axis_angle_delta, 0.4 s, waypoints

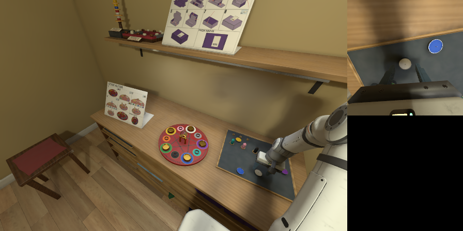R 537 -37 54, 1 0 -100, 0 100 0, 56. Base. Camera -6 197 743, 63 42 -65, 55 -83 0

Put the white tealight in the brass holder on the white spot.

position: 0.1 0.0 -2.6; gripper: 5.3
base: 0.0 0.0 0.0
